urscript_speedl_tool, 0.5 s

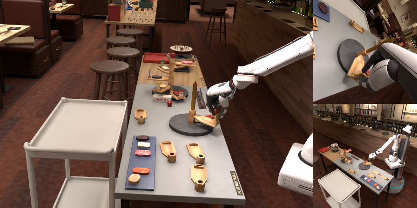R 326 671 1509, 14 96 26, -76 -6 64, 5, tips 21 47 176, 22 85 178, 9 62 105, -14 57 93, -30 55 84. Base. Camera 789, 2 39 92, 100 -5 0

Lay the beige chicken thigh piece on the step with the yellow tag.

speedl(in_tool([0.172, -0.013, -0.053, 0.00, 0.01, -0.08]), a=5)
rq_move(203)
set_thumb([0.000, -0.027, 0.000])
set_index([-0.001, 0.026, 0.000])
set_middle([0.000, 0.000, 0.000])
set_ring([0.000, 0.000, 0.000])
set_little([0.000, 0.000, 0.000])
set_base([0.000, 0.000, 0.000])
